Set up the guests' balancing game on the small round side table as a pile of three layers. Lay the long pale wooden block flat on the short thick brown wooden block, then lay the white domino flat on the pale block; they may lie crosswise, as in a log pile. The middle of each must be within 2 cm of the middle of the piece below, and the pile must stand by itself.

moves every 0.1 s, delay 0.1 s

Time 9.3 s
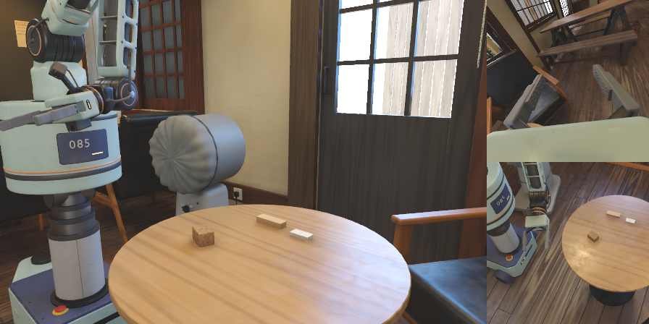C512 R405515395464518408409513539080e426413473

hold
R506502503501498500500
R517507507502495501500
R532514513504490502500
R547521519505486503500
R557525524507483503500
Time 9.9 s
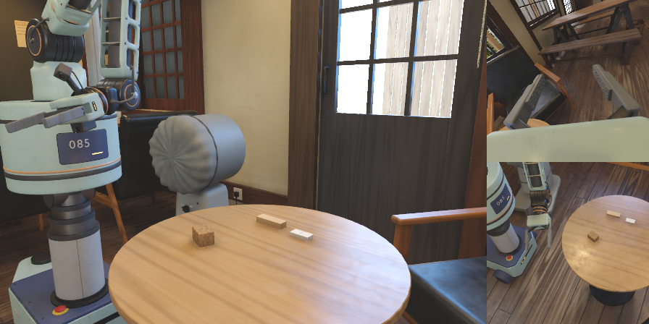C512 R409517397468519407407512535080e428413474

R562528527507481504500
R564529529508480504500
R564530530508479504500
R564530530508479503500
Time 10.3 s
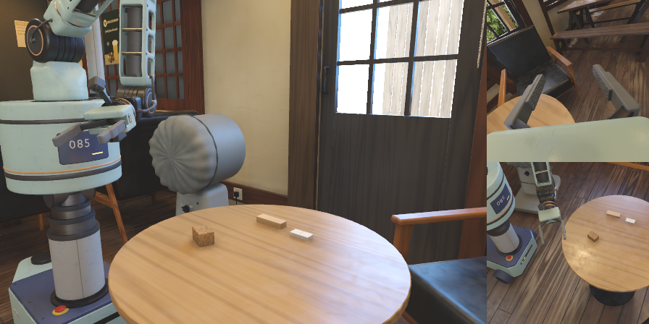C512 R428525405485525404402506517080e434417479

R564530531507479503500
R564530531507480503500
R564529532507480503475
R564528532507479503500
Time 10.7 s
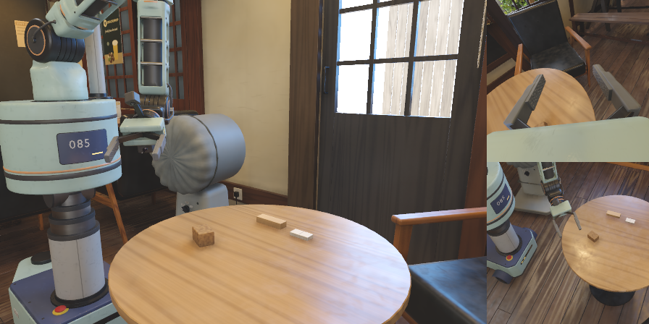C512 R448535414506533406400502495080e439422484

R563529533507479504500
R563529534507479504500
R562531535507480504500
R560531535507480503500
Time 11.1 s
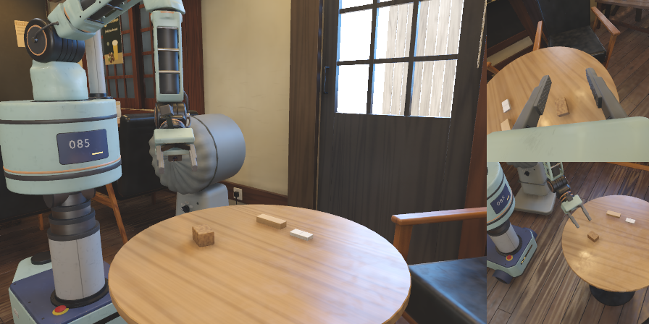C512 R468544424525540412404499473055e444427488

R560533535507480503500
R559535535507479504500
R558536535507479504500
R557537535506479504500
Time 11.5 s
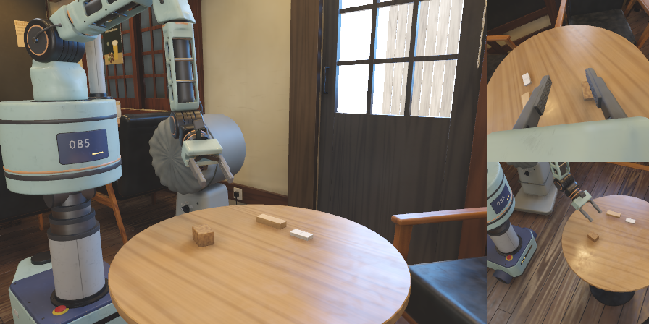C512 R488555435541548423412499452055e448433491

R556537535506479503500
R550534532506481503500
R542529528505484503500
R528520520504488502500
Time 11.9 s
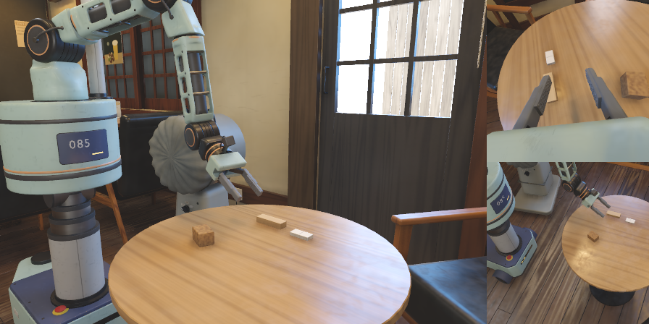C512 R506567446555555437425499434055e451442492

R516511512
hold
hold
hold
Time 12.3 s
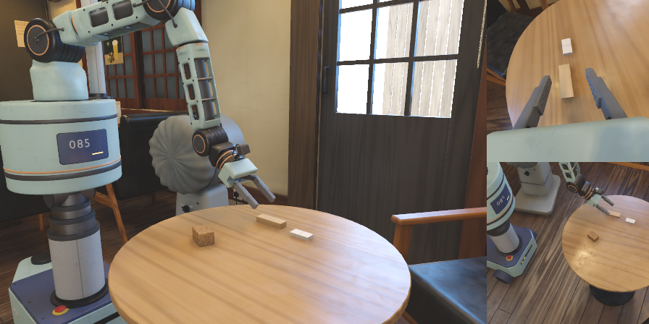C512 R513572451560558445432500427055e452446492

hold
R504510499500500500482
R509519499
R513528496
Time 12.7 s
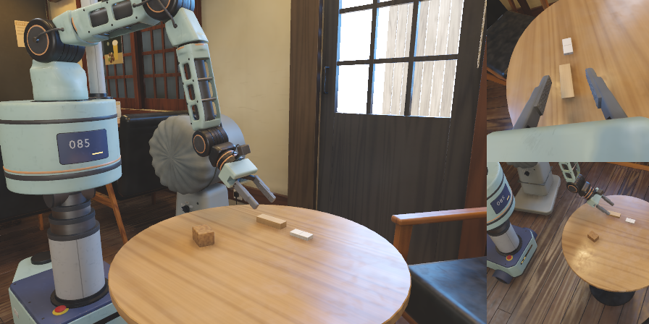C512 R513572451560558445432500426055e452446492

R515530494
R512525493
R509519494
hold
